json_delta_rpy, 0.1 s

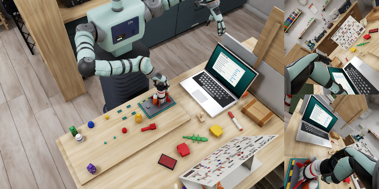R 438 0 193, 2 1 -100, 73 69 2, 41, tips 12 13 105, 18 67 105, 4 66 105. L 438 341 440, 0 0 -100, -100 0 0, 81, tips 13 10 103, 18 -89 104, 3 -90 105. Base. Camera 1097 -550 1254, -51 32 -80, 56 83 -2

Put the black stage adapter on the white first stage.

{"right": {"position": {"x": -1.5, "y": 3.4, "z": -2.2}, "rotation": {"roll": 0.1, "pitch": -0.1, "yaw": 0.1}, "grip": 0.32, "thumb": {"thumb_x": 1.7, "thumb_y": 0.1, "thumb_z": -0.8}}}
